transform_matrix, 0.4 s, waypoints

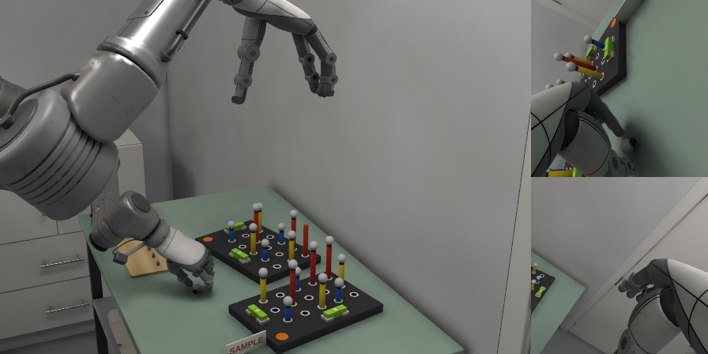R 538 -427 564, 0 0 -100, 100 0 0, 104, tips 9 -10 133, 25 112 135, 7 113 135, -11 113 131. L 553 31 19, 34 33 -88, -70 71 0, 17, tips 15 -27 134, 16 -74 136, 7 -47 78, -11 -44 70. Base. Camera 148 -1282 792, 37 86 -36, 92 -40 0
right matrix: -0.001 1.000 -0.002 0.538 1.000 0.001 0.001 -0.427 0.001 -0.002 -1.000 0.564; gripper: 0.104; thumb: 0.009 -0.010 0.133; index: 0.025 0.112 0.135; middle: 0.007 0.113 0.135; ring: -0.011 0.113 0.131
left matrix: -0.630 -0.700 0.335 0.553 -0.617 0.714 0.331 0.031 -0.471 0.002 -0.882 0.019; gripper: 0.017; thumb: 0.015 -0.027 0.134; index: 0.016 -0.074 0.136; middle: 0.007 -0.047 0.078; ring: -0.011 -0.044 0.070
base: 0.000 0.000 0.000

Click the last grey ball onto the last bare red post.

left matrix: -0.675 -0.700 0.234 0.555 -0.663 0.714 0.223 0.032 -0.323 -0.005 -0.946 0.034; index: 0.016 -0.073 0.136; middle: 0.007 -0.047 0.080
